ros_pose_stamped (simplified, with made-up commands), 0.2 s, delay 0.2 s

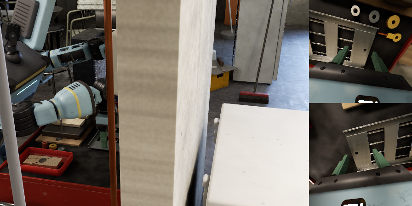R 584 -168 40, 1 1 -100, -1 100 1, 71. L 583 101 41, -1 -2 -100, -1 100 -2, 71. Base. Camera 1052 -1462 798, -20 89 -40, 98 22 1
right_pose: {position: {x: 0.5843, y: -0.1682, z: 0.0398}, orientation: {x: -0.005, y: 1.000, z: 0.005, w: 0.003}}
right_gripper: {position: 0.0713}
left_pose: {position: {x: 0.5829, y: 0.1006, z: 0.0406}, orientation: {x: 0.004, y: -1.000, z: 0.008, w: 0.006}}
left_gripper: {position: 0.0706}
base: {forward: 0.0000, left: 0.0000, turn_left: 0.000}

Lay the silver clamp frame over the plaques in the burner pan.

right_pose: {position: {x: 0.5853, y: -0.1671, z: 0.0207}, orientation: {x: 0.000, y: 1.000, z: 0.004, w: 0.002}}
left_pose: {position: {x: 0.5837, y: 0.1018, z: 0.0197}, orientation: {x: 0.001, y: -1.000, z: 0.008, w: 0.003}}
